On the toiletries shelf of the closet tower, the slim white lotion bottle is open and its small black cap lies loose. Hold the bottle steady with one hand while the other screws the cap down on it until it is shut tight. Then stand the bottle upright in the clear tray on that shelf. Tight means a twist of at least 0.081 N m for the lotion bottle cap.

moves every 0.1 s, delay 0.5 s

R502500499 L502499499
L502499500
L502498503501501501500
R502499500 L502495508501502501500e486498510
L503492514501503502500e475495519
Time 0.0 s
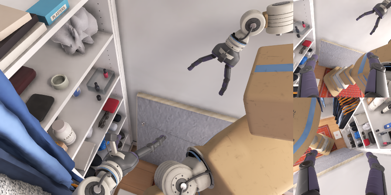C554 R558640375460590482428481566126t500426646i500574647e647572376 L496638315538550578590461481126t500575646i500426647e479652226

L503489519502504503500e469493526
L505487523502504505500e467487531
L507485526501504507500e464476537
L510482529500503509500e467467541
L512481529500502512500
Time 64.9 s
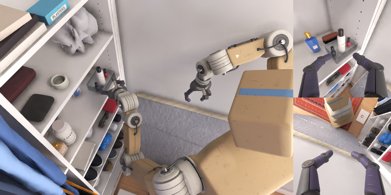C554 R562697394502600503400502494048t500468646i500532646e615615394 L455692412452544576584500554057t500537646i500464647e488715320

R499496496501498501500
R494489489502494503500
R488482482503490505500
R484477477503488507500
R481474474504486508500
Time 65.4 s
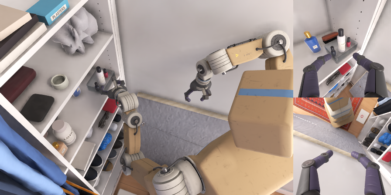C554 R562697394502600503400502494048t500468646i500532646e614620398 L455692412452544576584500554057t500537646i500464647e488715321

R480472473504485508500
R481473473504485508500
R481472474504484508500
R481473474504484508500
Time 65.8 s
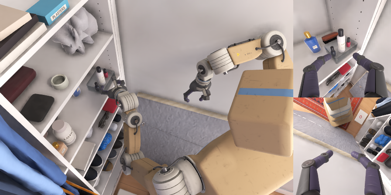C554 R558692389496600506401497484048t500468646i500532646e613617395 L455692412452544576584499554057t500537646i500464647e488715321

R481473474503485508500
R481473474503485508500
R481473474504485508500
R481474475504486508500e502486479
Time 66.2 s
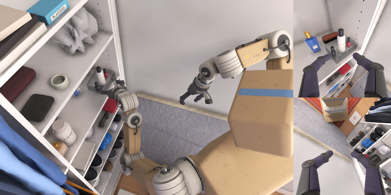C554 R549681378483598510408488463048t500468646i500532646e612611387 L455692412452544576584499554057t500537646i500464647e488715321

R482474476504486508500e504487480
R484476479503487507500e502491484
R486479481502489507500
R489484485502491506500
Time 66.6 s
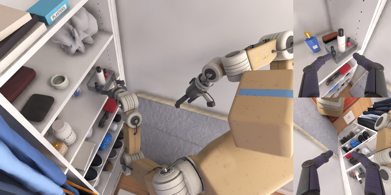C554 R540670368471595510420481443048t500468646i500532646e611606379 L455692412452544576584499554057t500537646i500464647e488715321

R492487488502493504500
R495491492501495503500
hold
R502499499
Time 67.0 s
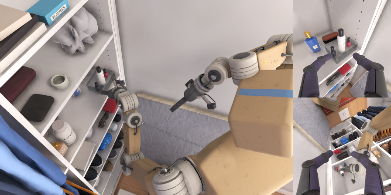C554 R531659358460591508435477428048t500468646i500532646e611601371 L455692412452544576584499554057t500537646i500464647e488715321

L502499500
hold
hold
hold
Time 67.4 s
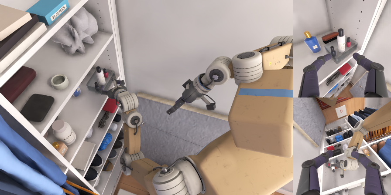C554 R527655354454589506443476422048t500468646i500532646e611601369 L455692412452544576584499554057t500537646i500464647e488715321

hold
hold
hold
hold
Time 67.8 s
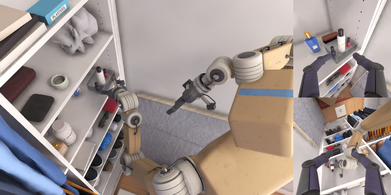C554 R528655354454589506443476422048t500468646i500532646e611601369 L455692412452544576584499554057t500537646i500464647e488715321

hold
hold
hold
hold
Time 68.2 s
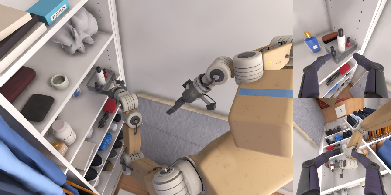C554 R528655354454589506443476422048t500468646i500532646e611601369 L455692412452544576584499554057t500537646i500464647e488715321

hold
hold
hold
hold
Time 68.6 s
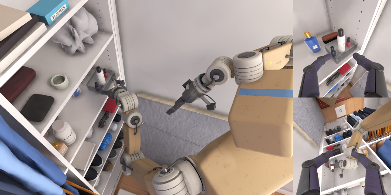C554 R528655354454589506443476422048t500468646i500532646e611601369 L455692412452544576584499554057t500537646i500464647e488715321

done
